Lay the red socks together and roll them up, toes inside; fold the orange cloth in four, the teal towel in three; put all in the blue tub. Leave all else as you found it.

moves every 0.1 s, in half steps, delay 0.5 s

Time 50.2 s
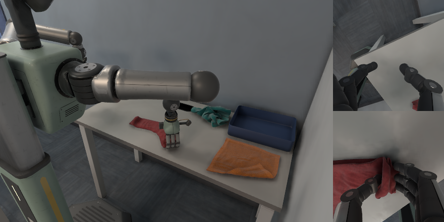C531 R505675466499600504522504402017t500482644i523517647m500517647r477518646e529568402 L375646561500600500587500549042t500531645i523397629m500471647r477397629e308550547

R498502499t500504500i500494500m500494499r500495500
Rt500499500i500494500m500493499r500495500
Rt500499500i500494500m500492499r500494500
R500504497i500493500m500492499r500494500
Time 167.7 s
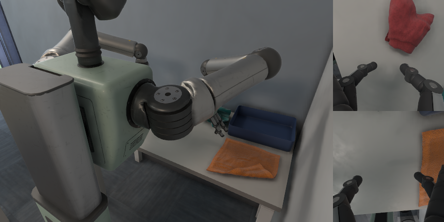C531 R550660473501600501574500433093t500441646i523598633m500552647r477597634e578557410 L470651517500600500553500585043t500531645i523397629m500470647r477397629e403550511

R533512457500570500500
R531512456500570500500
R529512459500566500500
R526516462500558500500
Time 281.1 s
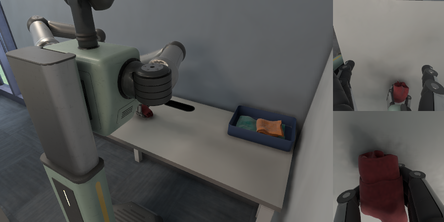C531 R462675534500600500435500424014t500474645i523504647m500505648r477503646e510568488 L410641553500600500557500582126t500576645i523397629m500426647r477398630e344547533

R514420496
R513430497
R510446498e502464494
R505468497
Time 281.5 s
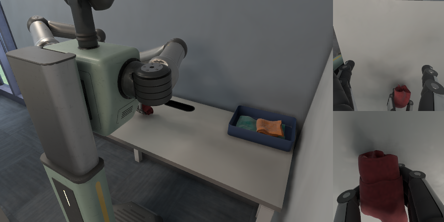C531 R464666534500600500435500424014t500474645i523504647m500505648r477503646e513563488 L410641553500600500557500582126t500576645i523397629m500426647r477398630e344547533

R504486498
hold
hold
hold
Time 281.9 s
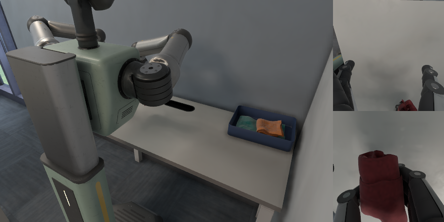C531 R466652534500600500435500424014t500474645i523504647m500505648r477503646e517553486 L410641553500600500557500582126t500576645i523397629m500426647r477398630e344547533

hold
hold
hold
hold
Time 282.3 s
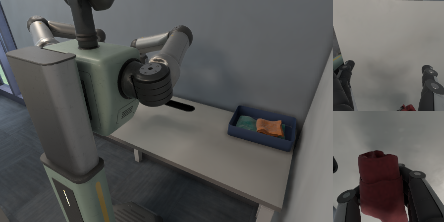C531 R466650534500600500435500424014t500474645i523504647m500505648r477503646e517552485 L410641553500600500557500582126t500576645i523397629m500426647r477398630e344547533

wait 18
R522494492
R550488487500498500500
R578482481500496497500
R593480475500496497500e563474467
R598478475500496497500e557458462
R600476476500494497500e555458458
R603476476500494497500e557470456
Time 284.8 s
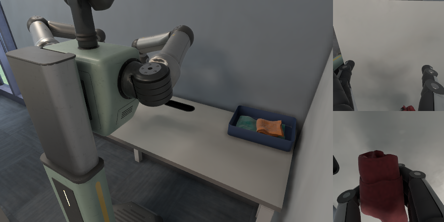C531 R471649533500600500435500424014t500474645i523504647m500505648r477503646e521551484 L410641553500600500557500582126t500576645i523397629m500426647r477398630e344547533

R601478474498496499500e554478456
R601478474497496497500e550480455
R601478474500494497500e545480454
R600478476500494497500
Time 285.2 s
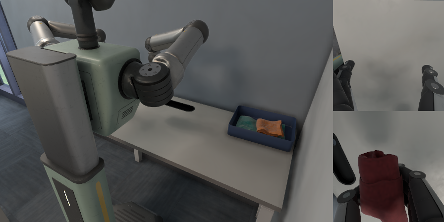C531 R493645529503600500438502421014t500474645i523504647m500505648r477503646e535543476 L410641553500600500557500582126t500576645i523397629m500426647r477398630e344547533

R603478476500496497500
R604480474498496496500
R601486474498496496500
R603492476501498496500
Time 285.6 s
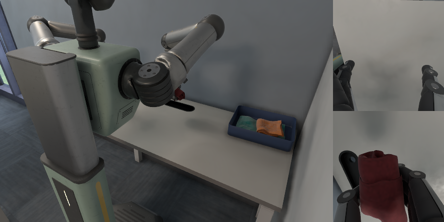C531 R515641524504600499441502419014t500474645i523504647m500505648r477503646e547538465 L410641553500600500557500582126t500576645i523397629m500426647r477398630e344547533

R602498473
R604504471503498497500
R602506473
R604506474501500496500
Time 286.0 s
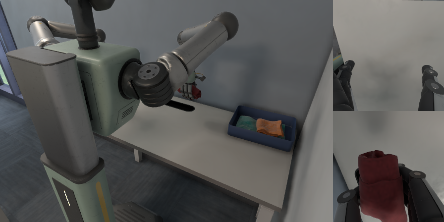C531 R537637520506600498444502417014t500474645i523504647m500505648r477503646e555536455 L410641553500600500557500582126t500576645i523397629m500426647r477398630e344547533

R601506474501500496500
R600506476503500497500
R601506474503500497500
R602506473502500494500e519528480
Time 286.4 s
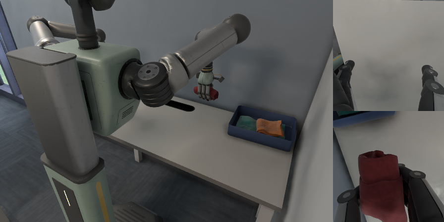C531 R563638514508600500445504417013t500474645i523504647m500505648r477503646e563537446 L410641553500600500557500582126t500576645i523397629m500426647r477398630e344547533

R602506473e518536484
R601510474503500497500e512530495
R593516478e507532504
R565534484500500497500e505542512
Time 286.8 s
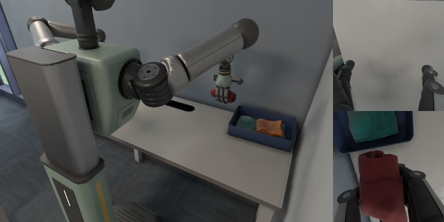C531 R585639509510599501445506417013t500474645i523504647m500505647r477503646e567540440 L410641553500600500557500582126t500576645i523397629m500426647r477398630e344547533

R537554489
R517564496498500499500
R506566499497500500500e496554527
R502568501497500500500e494560529
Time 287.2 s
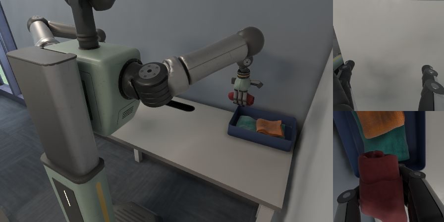C531 R604642505512599502445508417013t500474645i523504647m500505647r477503646e570547437 L411641553500600500557500582126t500576645i523397629m500426647r477398630e344547533

R500568500497500500500e492550529
R501558498499500502500e488542527
R500548497499500502500e488542521
R498524499
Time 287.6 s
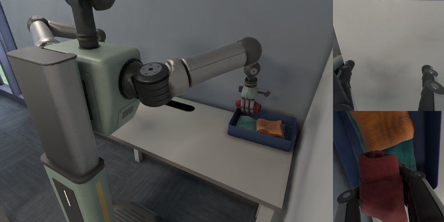C531 R610657504512599499445506417013t500474645i523504647m500505647r477503646e571557441 L410641553500600500557500582126t500576645i523397629m500426647r477398630e344547533

hold
R498498499
hold
hold
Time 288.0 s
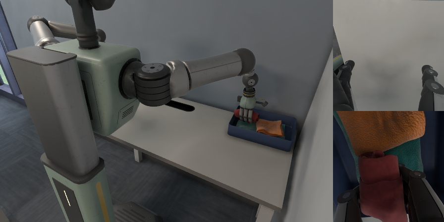C531 R610668504511599498445504417013t500474645i523504647m500505647r477503646e569566446 L410641553500600500557500582126t500576645i523397629m500426647r477398630e344547533

hold
hold
hold
hold
hold
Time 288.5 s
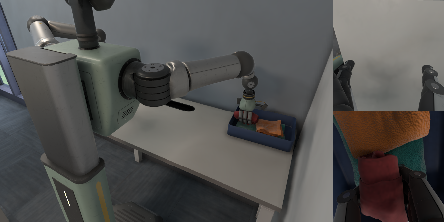C531 R610670505511599498445504417013t500474645i523504647m500505647r477503646e569567446 L410641553500600500557500582126t500576645i523397629m500426647r477398630e344547533

Rt500508498i500500499m500497498r500501500
Rt500493501i500520503m500518502r500521504
Rt500476501i500540502m500539501r500540503
Rt500471500i500543500m500543499r500543500
Rt500473498i500531498m500533497
Rt500480497i500518497m500518497r500519497
Rt500488498
Rt500497499
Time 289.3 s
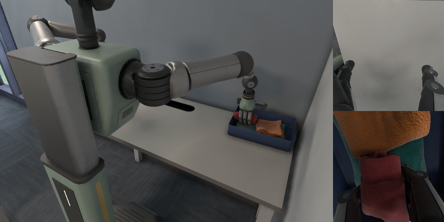C531 R610670505511599498445504417048t500464646i523529650m500529650r477528650e569567446 L410641553500600500557500582126t500576645i523397629m500426647r477398630e344547533

Rt500502501
Rt500503501
hold
hold
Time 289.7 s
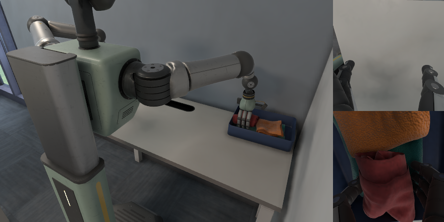C531 R610670505511599498445504417095t500441644i523553647m500553647r477553647e569567446 L410641553500600500557500582126t500576645i523397629m500426647r477398630e344547533

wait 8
R500496497
hold
hold
hold
hold
hold
hold
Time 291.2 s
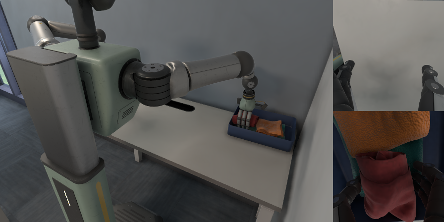C531 R610669505511599498445504417093t500444645i523554647m500554647r477554647e569567446 L410641553500600500557500582126t500576645i523397629m500426647r477398630e344547533

hold
R497496497
hold
hold
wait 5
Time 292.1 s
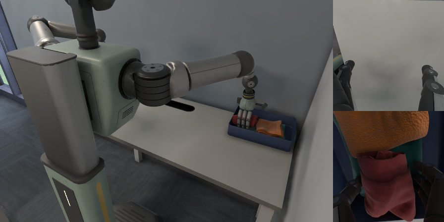C531 R610669505511599498445504417092t500444645i523554647m500554647r477554647e569567446 L410641553500600500557500582126t500576645i523397629m500426647r477398630e344547533

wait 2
R500486497
R500466497
R498448499
R497438497
R495432493
R492432488502500501500
R483430476504500498500t500497500i500504500m500504500r500504500
R475426461507500498500t500493500i500507500m500507500r500507500
R467422452508500496500t500490500i500510500m500510500r500510500
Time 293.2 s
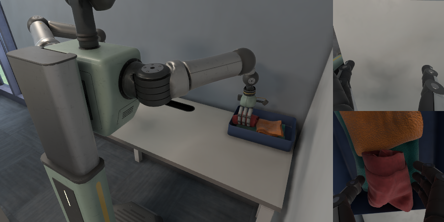C531 R610661505511599498445504417092t500444645i523554647m500554647r477554647e570561444 L410641553500600500557500582126t500576645i523397629m500426647r477398630e344547533

R465422448508500496500t500489500i500511500m500511500r500511500e514458413
R467432452507500498500t500490500i500512500m500510500r500510500e505456424
R472450464506500499500t500493501i500510500m500507500r500508500e500468446
R482470478503500500500m500506500r500506500
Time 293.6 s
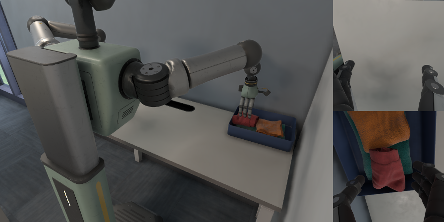C531 R607644500512599501445508417098t500442645i523557647m500557647r477557647e574552432 L410641553500600500557500582126t500576645i523397629m500426647r477398630e344547533

Rt500495500r500504500
Rt500496499
hold
hold
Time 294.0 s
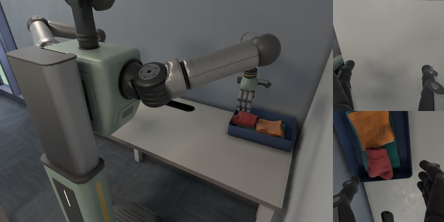C531 R601631491514599507445514418121t500431645i523570647m500569647r477569647e576544415 L410641553500600500557500582126t500576645i523397629m500426647r477398630e344547533

hold
hold
R498498499
R497498500
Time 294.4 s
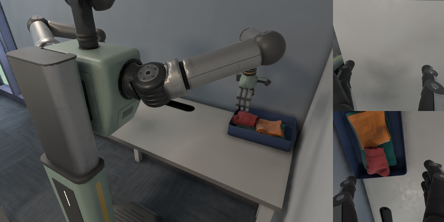C531 R600629490514599507445514418126t500426645i523574647m500574647r477574647e576543413 L411641553500600500557500582126t500576645i523397629m500426647r477398630e344547533

hold
R497498497
hold
hold
hold
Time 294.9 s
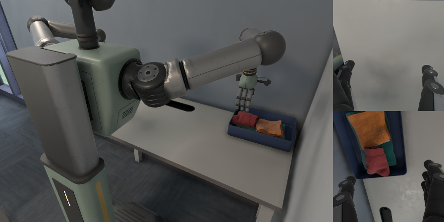C531 R600629490514599507445514418126t500425645i523574647m500574647r477574647e576543413 L410641553500600500557500582126t500576645i523397629m500426647r477398630e344547533

hold
hold
hold
hold
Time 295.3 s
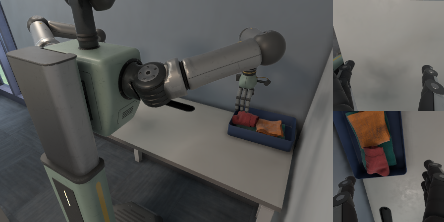C531 R599629490514599507445514418126t500425645i523574647m500574647r477574647e576543413 L410641553500600500557500582126t500576645i523397629m500426647r477398630e344547533

hold
hold
hold
hold
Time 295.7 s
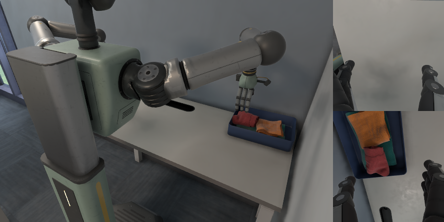C531 R599629490514599507445514418126t500425645i523574647m500574647r477574647e576543413 L410641553500600500557500582126t500576645i523397629m500426647r477398630e344547533

hold
hold
hold
hold
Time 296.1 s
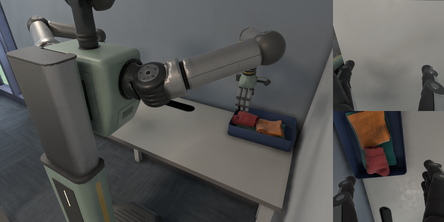C531 R599629490514599507445514418126t500425645i523574647m500574647r477574647e576543413 L410641553500600500557500582126t500576645i523397629m500426647r477398630e344547533

done
